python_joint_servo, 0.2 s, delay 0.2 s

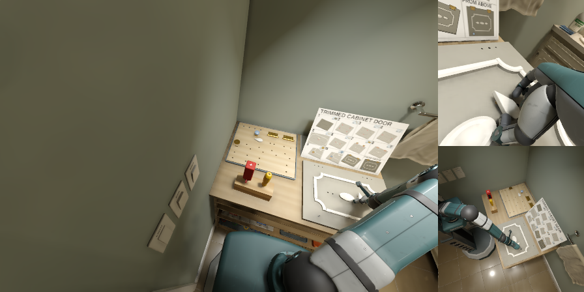R joints 45 55 102 -17 24, 503 -403 25, 23 11 -97, 44 -90 0, 21, tips 18 22 106, 17 72 108, 6 44 67. Torso joints 691. Base. Camera 13 194 837, 60 18 -78, 28 -96 0
arm.servo_j([0.784, 0.966, 1.788, -0.301, 0.417])
arm.gripper.move(0.021)
arm.move_thumb(0.018, 0.022, 0.106)
arm.move_index(0.017, 0.072, 0.108)
arm.move_middle(0.006, 0.044, 0.067)
torso.move(0.691)
base.move(0.000, 0.000, 0.000)

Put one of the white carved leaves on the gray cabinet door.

arm.servo_j([0.778, 0.906, 1.796, -0.226, 0.324])
arm.gripper.move(0.020)
arm.move_thumb(0.017, 0.023, 0.106)
arm.move_index(0.016, 0.072, 0.108)
arm.move_middle(0.006, 0.044, 0.074)
